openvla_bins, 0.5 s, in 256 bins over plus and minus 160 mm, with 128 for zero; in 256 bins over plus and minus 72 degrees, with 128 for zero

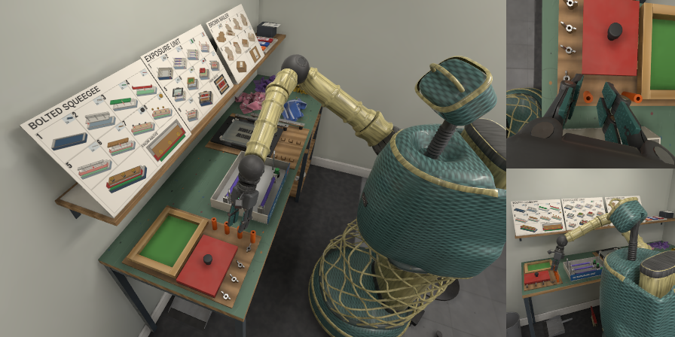R -54 200 998, -21 88 43, -82 -40 41, 36. Camera 937, 2 -74 -68

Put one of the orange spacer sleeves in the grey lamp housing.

127 145 147 128 128 128 81
